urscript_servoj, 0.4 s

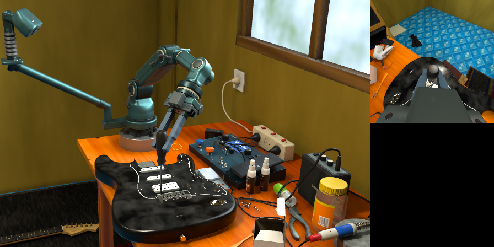R joints -11 45 59 -46 67 86, 457 -96 908, 35 -60 -72, -86 -51 0, 23. Camera 1474 -485 1359, -86 38 -34, 40 92 3
servoj([-0.1904, 0.7801, 1.0306, -0.7961, 1.1625, 1.4940])
rq_move(182)

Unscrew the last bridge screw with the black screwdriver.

servoj([-0.0802, 0.4834, 1.5812, -0.8562, 0.6293, 1.2927])
rq_move(255)
